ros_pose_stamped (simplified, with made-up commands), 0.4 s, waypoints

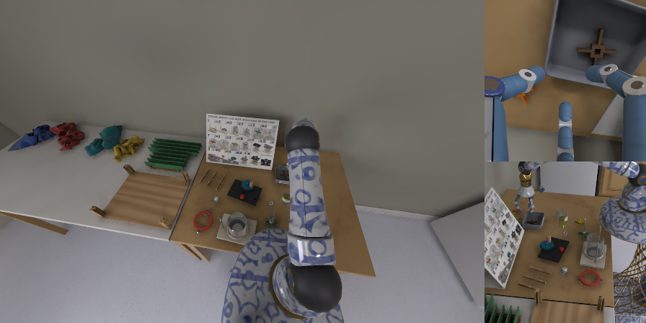R 633 -76 74, 2 1 -100, 32 95 2, 54, tips 0 -35 146, 31 18 146, -30 18 147. Base. Camera 16 160 813, 63 7 -77, 11 -99 0
pose: {position: {x: 0.6329, y: -0.0762, z: 0.0737}, orientation: {x: 0.161, y: 0.987, z: 0.008, w: 0.009}}
gripper: {position: 0.0543}
thumb: {thumb_x: 0.0000, thumb_y: -0.0352, thumb_z: 0.1465}
index: {index_x: 0.0306, index_y: 0.0175, index_z: 0.1464}
middle: {middle_x: -0.0302, middle_y: 0.0176, middle_z: 0.1468}
base: {forward: 0.0000, left: 0.0000, turn_left: 0.000}

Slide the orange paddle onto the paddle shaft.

pose: {position: {x: 0.7096, y: -0.1533, z: 0.0801}, orientation: {x: 0.396, y: 0.918, z: 0.010, w: 0.034}}
gripper: {position: 0.0549}
thumb: {thumb_x: 0.0000, thumb_y: -0.0352, thumb_z: 0.1464}
index: {index_x: 0.0314, index_y: 0.0182, index_z: 0.1463}
middle: {middle_x: -0.0300, middle_y: 0.0177, middle_z: 0.1469}
